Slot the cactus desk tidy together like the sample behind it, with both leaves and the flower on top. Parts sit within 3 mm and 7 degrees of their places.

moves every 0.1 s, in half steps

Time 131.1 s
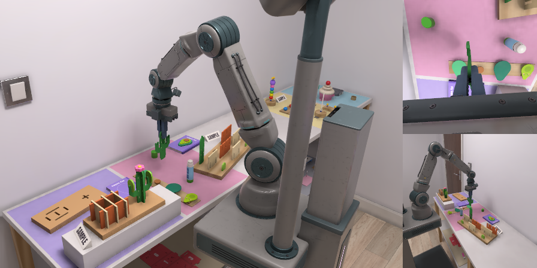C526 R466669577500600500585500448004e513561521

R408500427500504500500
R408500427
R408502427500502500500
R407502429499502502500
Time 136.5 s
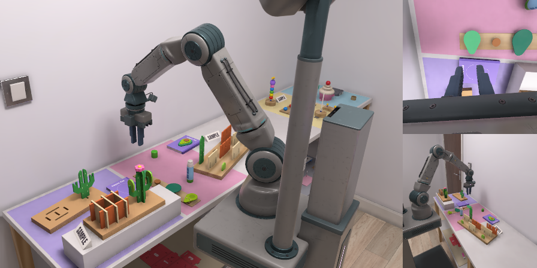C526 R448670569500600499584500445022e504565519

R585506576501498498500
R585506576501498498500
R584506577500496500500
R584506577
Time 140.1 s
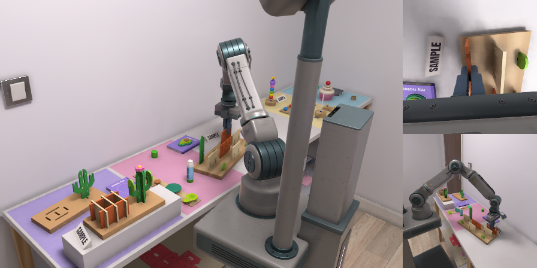C526 R534695645500600500588500452004e529586572

hold
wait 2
R496476500
R486452496
R456440487
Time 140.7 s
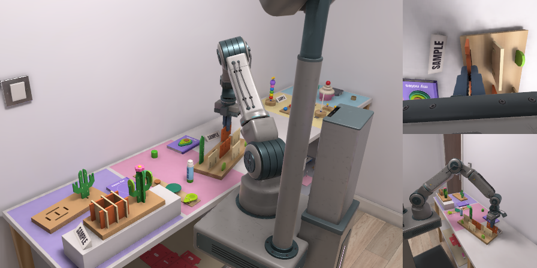C526 R534692645500600500588500452004e529584570

R423446476
R402460465
R396470460500502500500
R399480454
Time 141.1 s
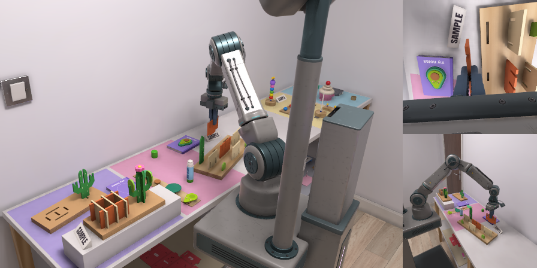C526 R516681638500600500588500452004e521579562

R400486453498502499500
R400490448498502499500
R399490447500502500500
R401490444
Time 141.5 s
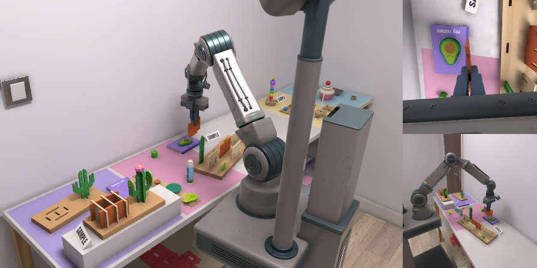C526 R495679628501600500587500450004e513576554

R405492441499502502500
R406496440
R405496437500502500500
R406496435500502500500
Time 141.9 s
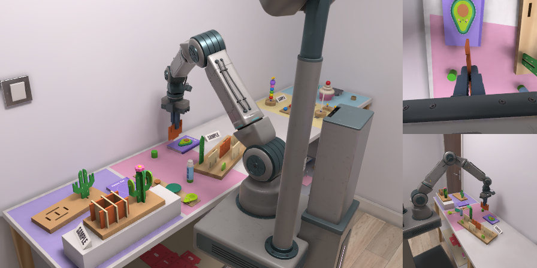C526 R476678616500600500586500449004e506575546

R407496434
R410496433500502500500
R412498429500502500500
R413498428
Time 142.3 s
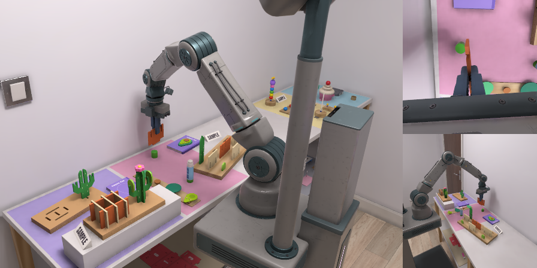C526 R457677603501600500585500448004e499575538

R414500426499502502500
R417500425
R418500424500502500500
R419500422500502500500
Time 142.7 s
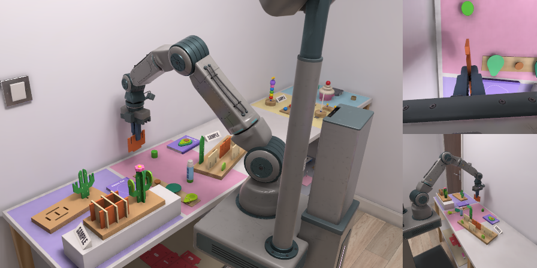C526 R440677587500600500585500447004e493577530

R417500421
R421502419500502500500
R422502417
R425504416500502500500
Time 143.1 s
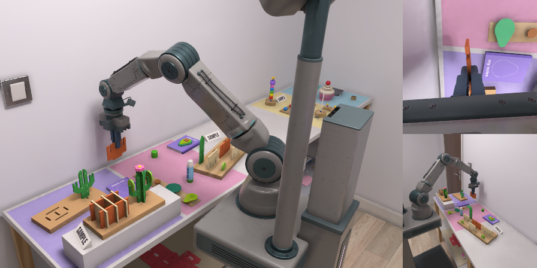C526 R423677571501600500584500446004e486580522

R426504415499502502500
R430504412
R431504410499502502500
R432506409500502500500
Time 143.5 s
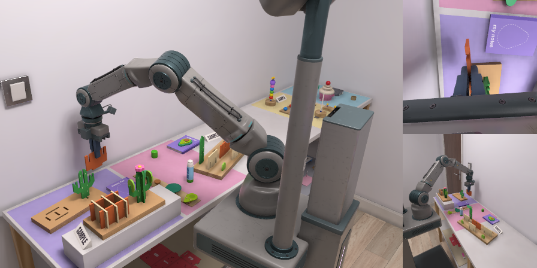C526 R409678553500600500583500445004e480585514

R433508410
R436508409500502500500
R440510407
R444514404
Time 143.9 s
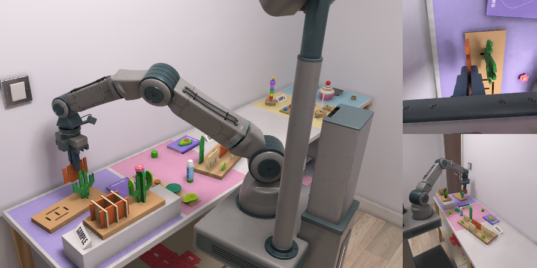C526 R395680535500600500583500444004e473592506

R446518404500502500500
R451526404
R458534408499502502500
R473542434
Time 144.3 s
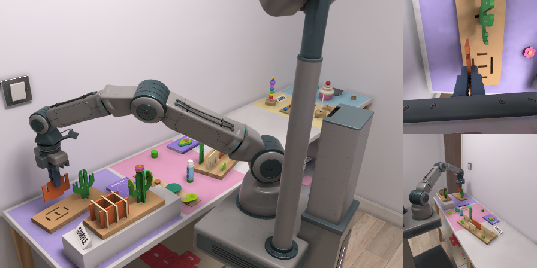C526 R386684517501600500582500443004e468602498

R485542463
R494528487
R498510496
hold
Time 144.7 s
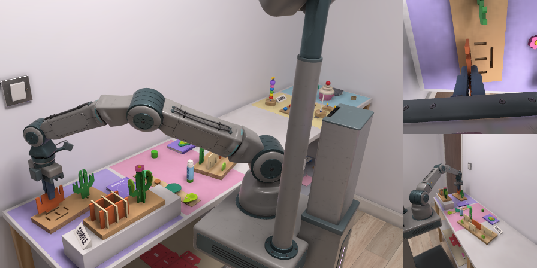C526 R383691510500600500582500443004e466606496

hold
R500504500
R500508500501502498500
R500510500
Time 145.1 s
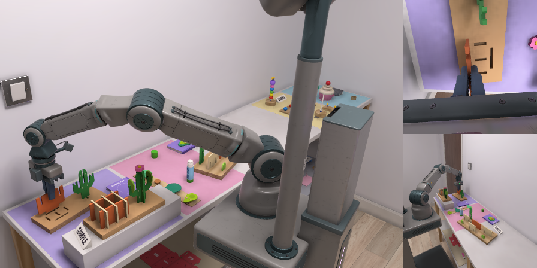C526 R383692510500600500582500442004e466606496

R500510500500500500500
R500510500
R500510500
R500510500
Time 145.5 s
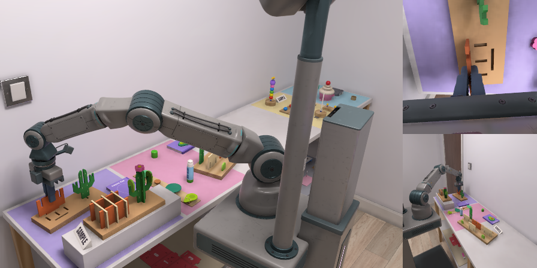C526 R383694510500600500582500442004e465607496

R500508500
hold
hold
hold
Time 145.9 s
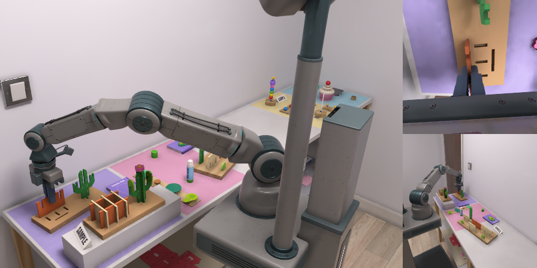C526 R383695510500600500582500442004e465608496

R500500500500500500510
hold
hold
hold
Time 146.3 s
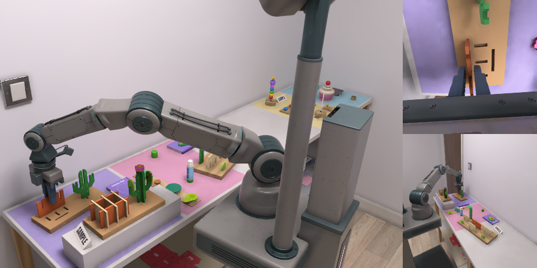C526 R383695510500600500582500442014e465608496

hold
hold
hold
hold
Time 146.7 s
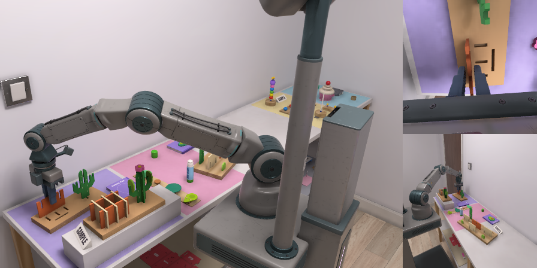C526 R383695510500600500582500442014e465608496

R502496501
R502474501
R502446501500500500508
R511418509
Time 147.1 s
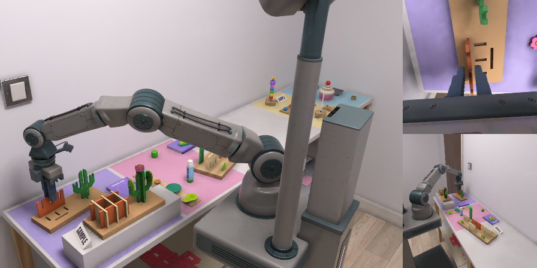C526 R383690510500600500582500442022e466605496

R526406518500498500500
R549412535
R568428546500498500500e552416504
R580446556
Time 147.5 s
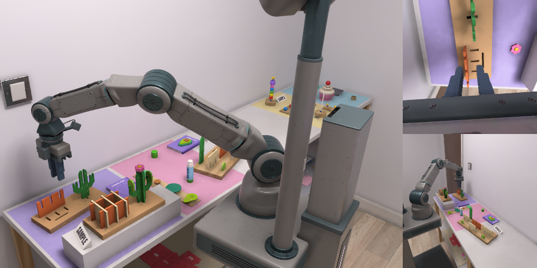C526 R392673516500600500582500443022e475590497

R585458560501498498500
R589468562501498498500
R591474563
R592480564498498499500
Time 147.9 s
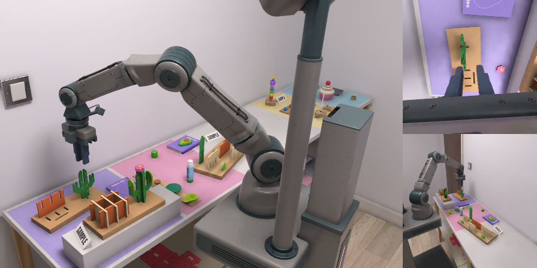C526 R407666527500600500583500444022e487576500

R591484565
R593488566501498498500
R592488564501498498500
R592490564500498500500
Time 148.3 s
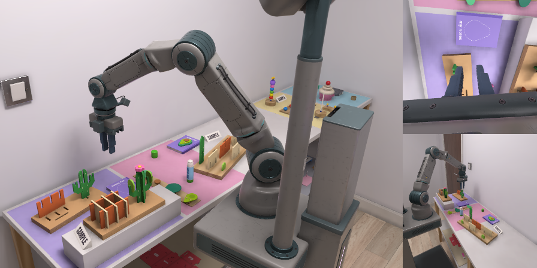C526 R426663540500600500584500445022e499566505

R591492565500498500500
R593496566
R594496565501498498500
R594498565
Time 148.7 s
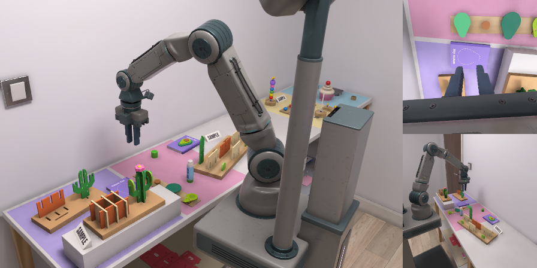C526 R447662555500600500584500446022e510560509

R591498565500496500500
R591498565
R594500565
R594502565501498498500
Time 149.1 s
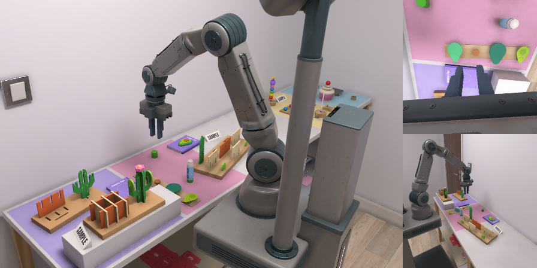C526 R466662568500600500585500448022e518557514

R591504565
R591504565
R591504565500498500500
R594506565
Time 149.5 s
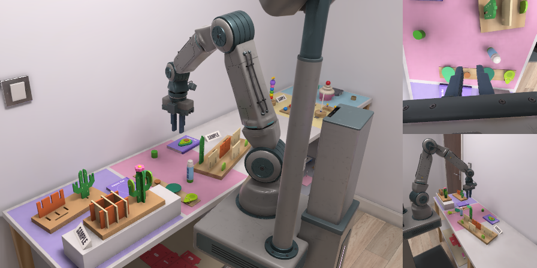C526 R485662581500600500586500449022e524556518

R592510564
R592512564501498498500
R591514565
R591518565
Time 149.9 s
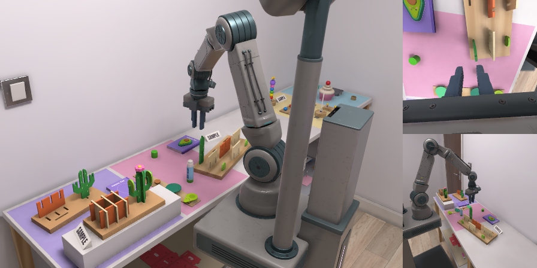C526 R504665594500600500587500450022e526556525

R591524565500498500500
R589532562
R585540560500498500500
R576556552501498498500
